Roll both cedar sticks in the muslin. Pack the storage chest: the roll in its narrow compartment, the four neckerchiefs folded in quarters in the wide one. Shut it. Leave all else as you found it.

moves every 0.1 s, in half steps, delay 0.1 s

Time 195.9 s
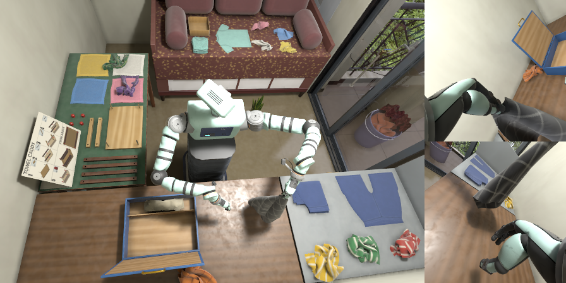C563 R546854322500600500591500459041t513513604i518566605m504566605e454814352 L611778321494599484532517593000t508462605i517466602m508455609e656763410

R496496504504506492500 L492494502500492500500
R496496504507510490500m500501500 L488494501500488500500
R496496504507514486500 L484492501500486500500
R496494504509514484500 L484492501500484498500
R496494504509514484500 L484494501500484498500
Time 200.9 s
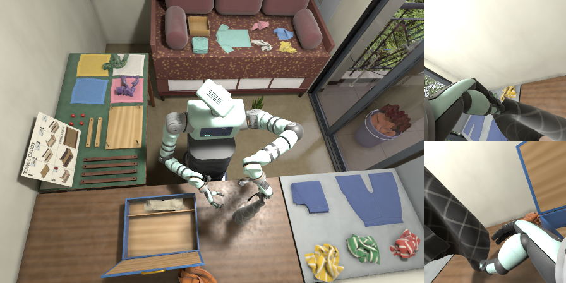C563 R545849329594534493493500400044t513511604i518568605m504568605e454863402 L584771317514599489424517562000t508462605i517466602m508454609e616734386

L500496504
hold
hold
hold
hold
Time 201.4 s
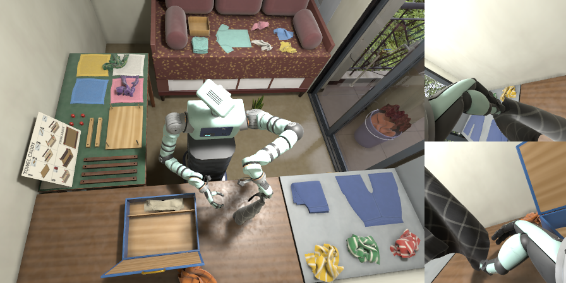C563 R544849329594534493493500400044t513511604i518568605m504568605e455863401 L584771317514599489424517562000t508462605i517466602m508454609e617734386

hold
hold
hold
hold
hold
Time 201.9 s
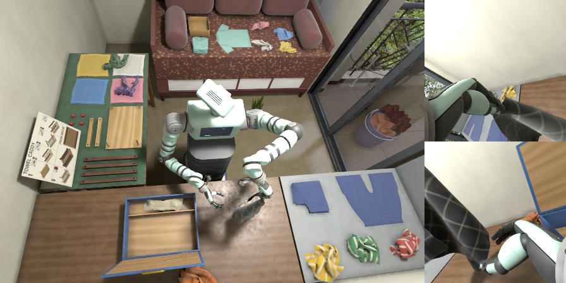C563 R544849329594534493493500400044t513511604i518568605m504568605e455863401 L584771317514599489424517562000t508462605i517466602m508454609e617734386

hold
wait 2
R508494504500502500500t500502500i500498500m500499500
R518490507t500505500i500495500m500495500
R528488510500504500500
R535486512500506500500t500502500i500499500m500499500e542508506
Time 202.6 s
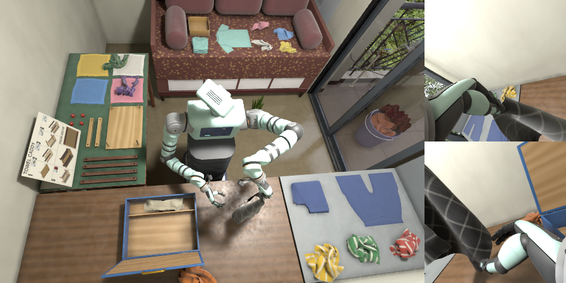C563 R547848330594534492492500400039t513514604i518565605m504565605e457864402 L584771317514598489424517562000t508462604i517466602m508454609e616734386

R537486512500506500500t500509499i500495499m500498499e536504498
R537484512500506500500t500501500i500498500m500499500e531500490
R537484512500506500500t500507499i500494499m500496500e527498487
R537486512500504500500t500497501i500501501m500499501e525496485
R538488510500504500500i500502500e523494479
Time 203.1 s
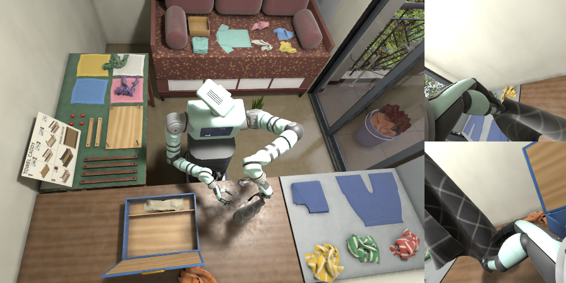C563 R558845332593534487486500401028t513520604i518559605m504561605e467865401 L584771317514599489424517562000t508462604i517466602m508454609e616734386

R538490506m500501500e521492475
R538490500498502500500e518488469
R540494496e516484463
R540496496e516484461
R538496496e516482463
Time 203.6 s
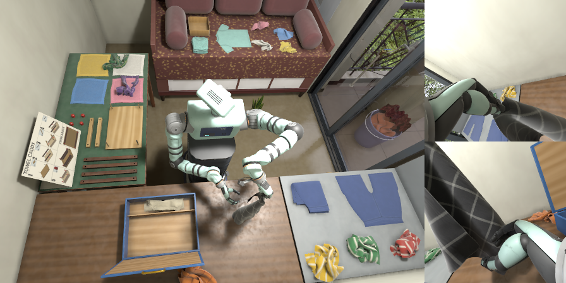C563 R569843332593534485484500401033t513516605i518562605m504562605e473862394 L584771317514599489424517562000t508462604i517466602m508455609e616734386

R536496494e516480461
R536496492e518478463
R537498490e525482473
R536498492e531488484
R532498498e529492492
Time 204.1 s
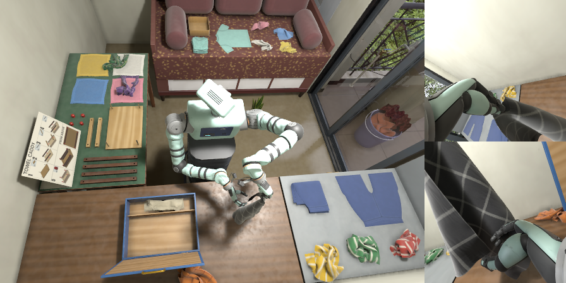C563 R580843329593534485484500401033t513516605i518562605m504562605e478857385 L584771317514599489424517562000t508462604i517466602m508455609e617734386

R524498499
R516498501
R510496503
hold
hold
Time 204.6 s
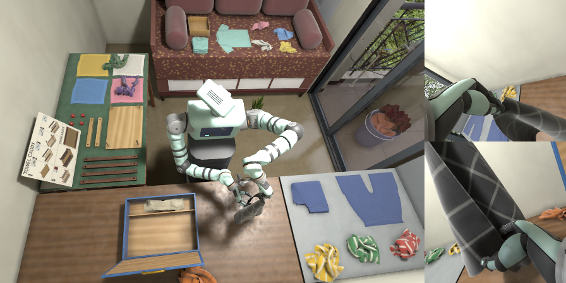C563 R585843329593534485484500401033t513516605i518562605m504562605e484856384 L584771317513599489424517562000t508462604i517466602m508455609e617734386

R498498502
hold
hold
hold
hold
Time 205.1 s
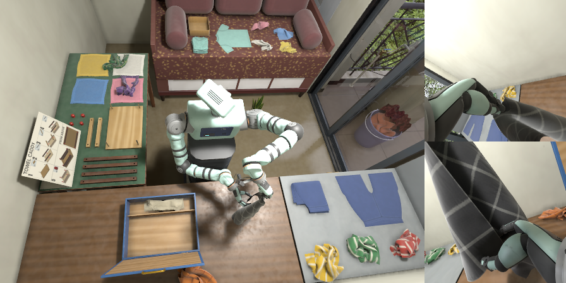C563 R585843329593534485484500401033t513516605i518562605m504562605e484856384 L584771317513599489424517562000t508462604i517466602m508455609e617734386

R496496502
hold
hold
hold
hold
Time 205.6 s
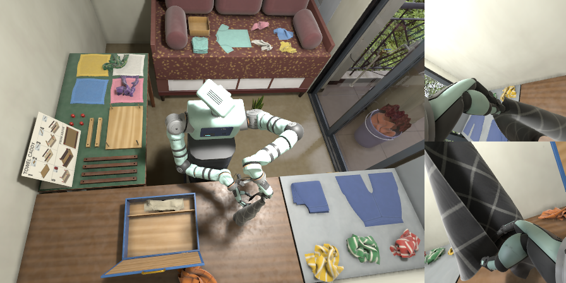C563 R585843329593534485484500401033t513516605i518562605m504562605e484856384 L584771317513599489424517562000t508462604i517466602m508455609e617734386

hold
hold
hold
hold
hold
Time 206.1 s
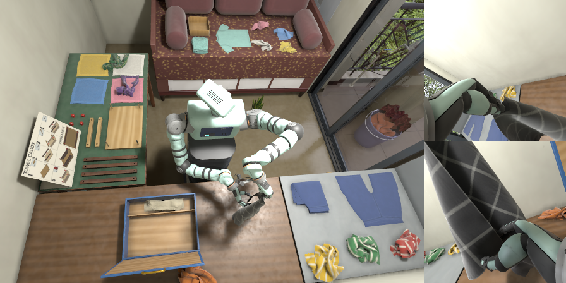C563 R585843329593534485484500401033t513516605i518562605m504562605e484856384 L584771317513599489424517562000t508462604i517466602m508455609e617734386

hold
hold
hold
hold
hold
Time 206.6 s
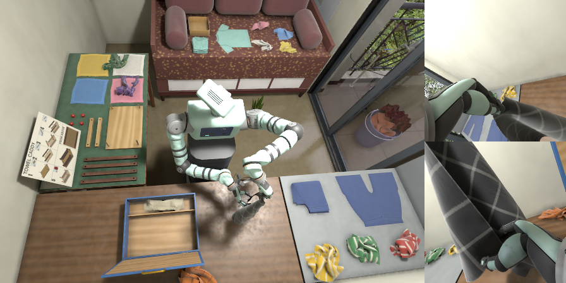C563 R585843329593534485484500401033t513516605i518562605m504562605e484856384 L584771317513599489424517562000t508462604i517466602m508455609e617734386

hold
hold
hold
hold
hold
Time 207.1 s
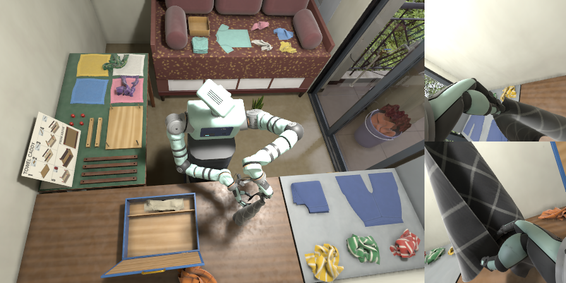C563 R585843329593534485484500401033t513516605i518562605m504562605e484856384 L584771317513599489424517562000t508462604i517466602m508455609e617734386

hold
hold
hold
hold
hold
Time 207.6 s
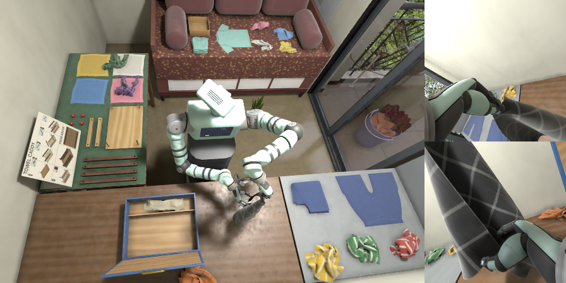C563 R585843329593534485484500401033t513516605i518562605m504562605e484856384 L584771317513599489424517562000t508462604i517466602m508455609e617734386

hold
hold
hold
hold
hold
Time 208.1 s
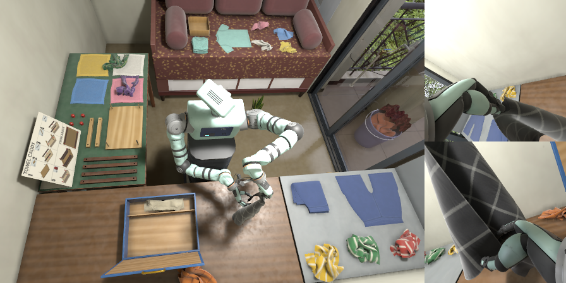C563 R585843329593534485484500401033t513516605i518562605m504562605e484856384 L584771317513599489424517562000t508462604i517466602m508455609e617734386

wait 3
Rt500507499i500496500m500495500
hold
Rt500506500i500496500m500495500
Rt500504500i500496500m500495500
Rt500503500i500496500m500495500
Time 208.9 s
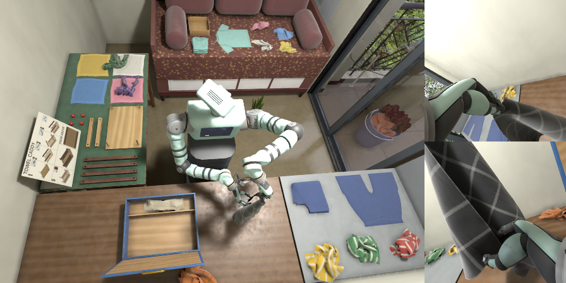C563 R585843329593534485484500401023t513522604i518558605m504557605e484856384 L584771317513599489424517562000t508462604i517466602m508455609e617734386

Rt500504500i500496500m500495500
Ri500496500m500495500
Rt500504500i500496500m500495500
Rt500504500i500496500m500495500
Rt500504500i500496500m500495500
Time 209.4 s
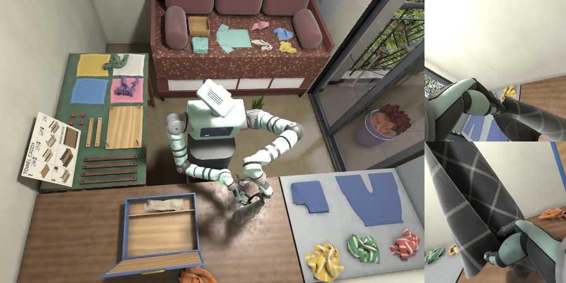C563 R585843329593534485484500401012t513527604i518552605m504550605e484856384 L584771317513599489424517562000t508461604i517466602m508455609e617734386

Rt500504500i500496500m500495500
Rt500504500i500495500m500495500
Rt500504500i500495500m500495500
Rt500505500i500495500m500495500
Rt499505500i500495500m500495500
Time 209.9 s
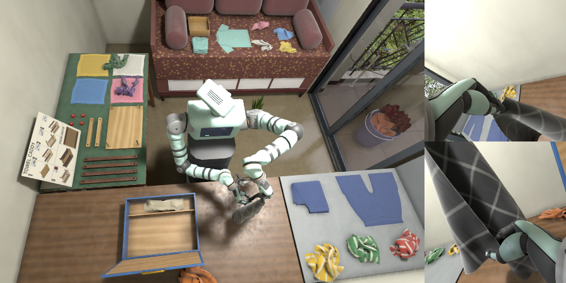C563 R585843329593534485484500401000t513533605i518546605m504542606e484856384 L584771317513599489424517562000t508461604i517466602m508455609e617734386

Rt499506500i500494499
Rt500508499i500493498
Rt500510497i499493498m500496498
Rt501518494i498488495m501494496
Rt502523491i498485493m501492495
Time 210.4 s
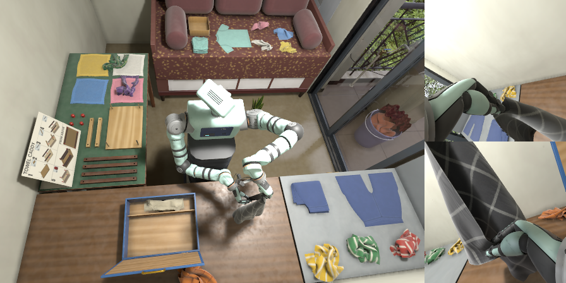C563 R585843329593534485484500401000t513534606i519544606m503540607e484856384 L584771317513599489424517562000t508461604i517466602m508455609e617734386

hold
hold
hold
hold
hold
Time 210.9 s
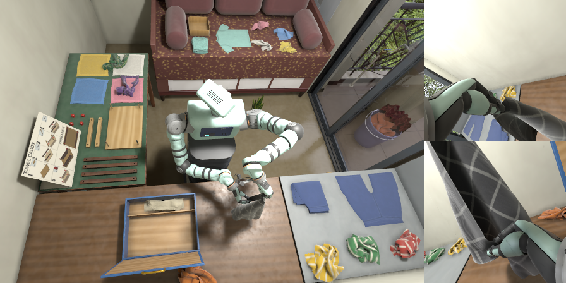C563 R585843329593534485484500401000t511535606i516544606m504540606e484856384 L584771317513599489424517562000t508461604i517466602m508455609e617734386

hold
hold
hold
hold
hold
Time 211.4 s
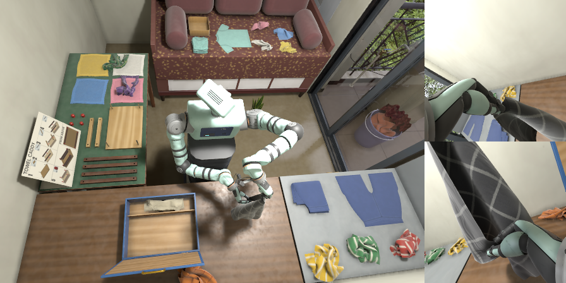C563 R585843329593534485484500401000t511535606i516544606m504540606e484856384 L584771317513599489424517562000t508461604i517466602m508455609e617734386

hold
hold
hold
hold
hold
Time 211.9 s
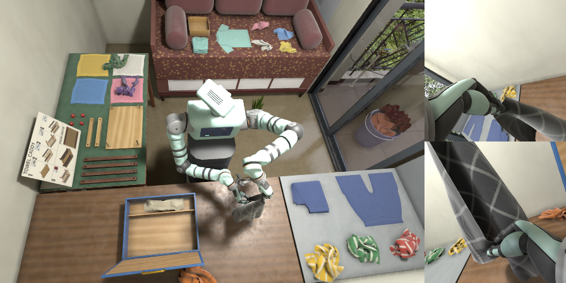C563 R585843329593534485484500401000t511535606i516544606m504540606e484856384 L584771317513599489424517562000t508461604i517466602m508455609e617734386

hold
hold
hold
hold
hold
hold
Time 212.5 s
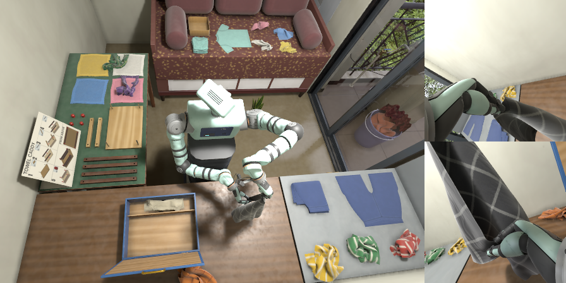C563 R585843329593534485484500401000t511535606i516544606m504540606e484856384 L584771317513599489424517562000t508461604i517466602m508455609e617734386

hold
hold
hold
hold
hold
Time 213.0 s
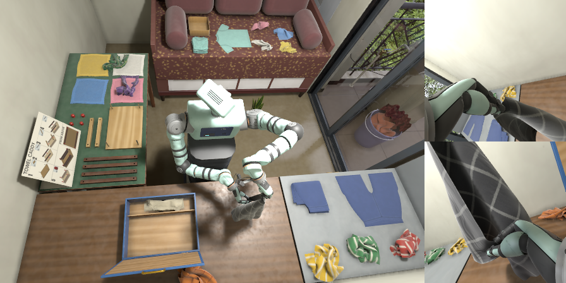C563 R585843329593534485484500401000t511535606i516544606m504540606e484856384 L584771317513599489424517562000t508461604i517466602m508455609e617734386

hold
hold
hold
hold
R488496503498498504500 L502498506
R476494505496498508500 L508498508
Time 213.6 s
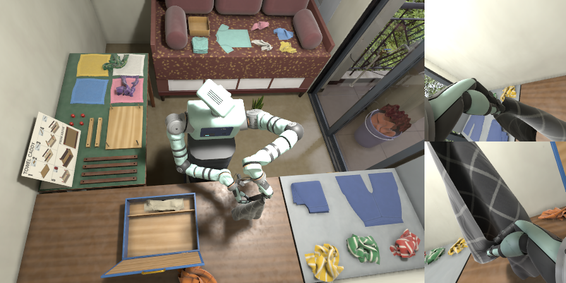C563 R585843329593535485484500401000t511535606i516544606m504540606e484856384 L584771317513599489424517562000t508461604i517466602m508455609e617734386

R464492506491496512500 L511498511
R456490506487494515500e453492479 L513500515502498500500
R452488505487494517500e449488475 L515502517502498502500
R450486505487494519500 L515502517
R452484505487492519500 L519504515
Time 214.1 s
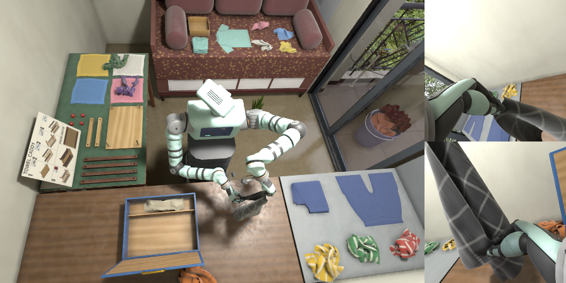C563 R572841330587547485490487401000t511535606i516544606m504540606e471854380 L588772321513599490423516562000t508461604i517466602m508455609e622734389

R454482505487492519500 L519506515502498500500
R454480503487494519500 L517508517502498502500
R454478503487494519500e455474476 L517508517
R458478504487494519500 L519510517
R460476504487492519500 L519514515502498502500
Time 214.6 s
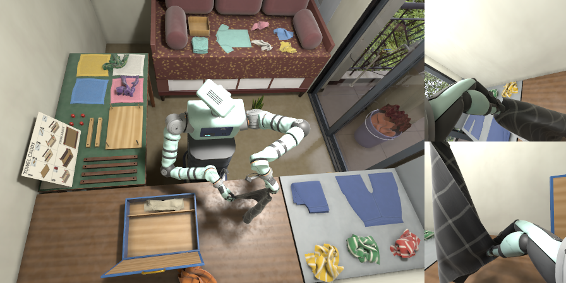C563 R560837331579559483499475403000t511535605i516544606m504540606e461850375 L593775324512599491422515561000t508461604i517466602m508455609e626735392

R462474504487492519500 L519516515
R464474504489494519500 L519516517
R468472504487494519500 L517516517502498500500
R470470502487492519500 L517518517
R472470502487492519500 L517522517
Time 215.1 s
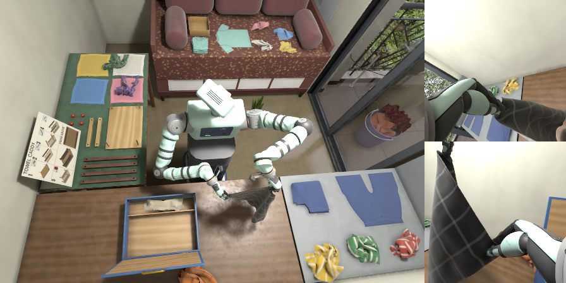C563 R550831331568571480511464408000t511535605i516544606m504540606e452842370 L599781328511599492421513560000t508461604i517466602m508455609e632738395

R474470503487494519500e477458475 L519524515502500502500
R478470503487494519500 L519524515
R482470503487494519500 L519526517500498502500
R486468505487494519500 L519528517
R488468505487494519500 L519530517502498500500
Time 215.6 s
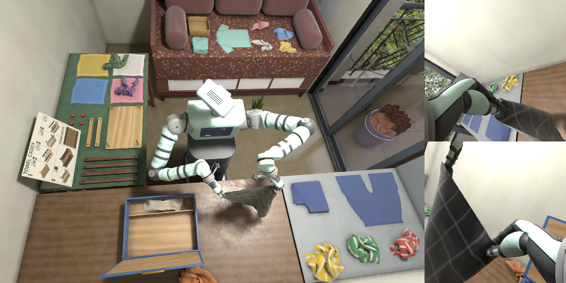C563 R543823331554580474525455414000t511535605i516544606m504540606e446830363 L605789332509599493421512560000t508461604i517466602m508454609e639742398

R490468503487492519500 L519532515
R494468504487492519500 L519534515502500502500
R498470504487494519500 L519536517
R502470504487494519500 L519536517
R506470504487494519500 L519538517502498502500
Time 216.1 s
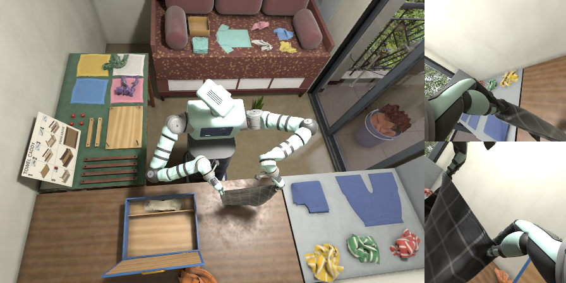C563 R542816332542585467538451422000t511535605i516544606m504540606e446822358 L610799336508599494420510559000t508461604i517466603m508454609e643746400

R508472504489494519500 L517538515
R508476504491494516500 L513532513
R506480504491496512500 L511526511
R504486504494496508500 L508516508
R502490504496498506500 L504510506
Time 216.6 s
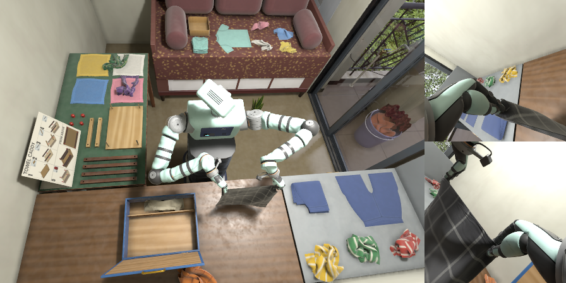C563 R544810332530587460550450429000t511535605i516544606m504540606e451813352 L614809339508600495420509559000t509461604i517466603m508454609e648751402

hold
L500498504
hold
hold
hold
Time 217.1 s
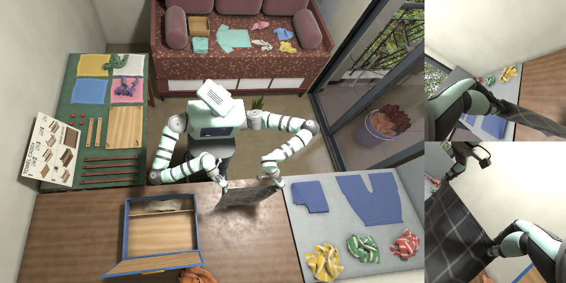C563 R544810332529587459550450429000t511535605i516544606m504540606e452812352 L614810339508600495420509559000t509461604i517466603m508454609e648752403

hold
hold
hold
hold
hold
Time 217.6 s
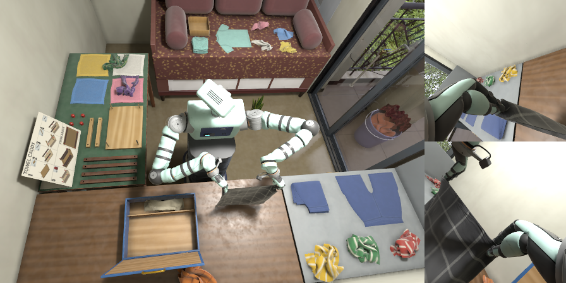C563 R544810332529587459550450429000t511535605i516544606m504540606e452812352 L614810339508600495420509559000t509461604i517466603m508454609e648752403

hold
hold
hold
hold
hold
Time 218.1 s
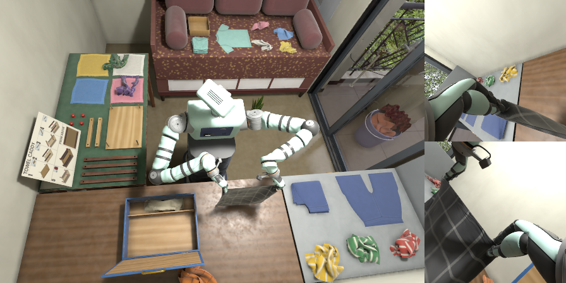C563 R544810332529587459550450429000t511535605i516544606m504540606e452812352 L614810339508600495420509559000t509461604i517466603m508454609e648752403

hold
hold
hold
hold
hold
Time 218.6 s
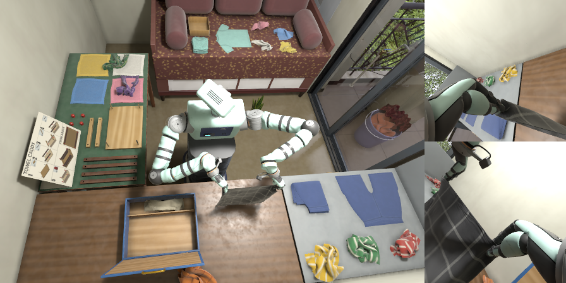C563 R544810332529587459550450429000t511535605i516544606m504540606e452812352 L614810339508600495420509559000t509461604i517466603m508454609e648752403

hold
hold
R498506502 L498504502
R498516502 L498514502
R498524502 L498524502
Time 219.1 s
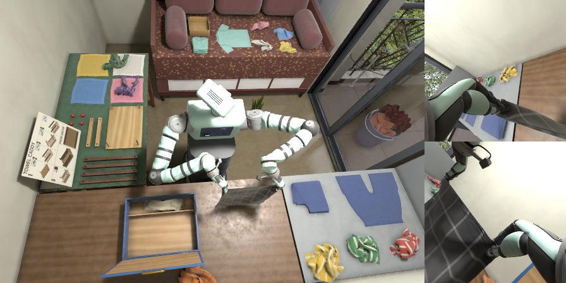C563 R544811332529587459550450429000t511535605i516544606m504540606e451813352 L614811339508600495420509559000t509461604i517466603m508454609e648752402

R498530502e489516509 L498530500
R498530494 L498528494e501520482
R499526484 L501524486
R501522476 L503520476
R502518472 L502518472
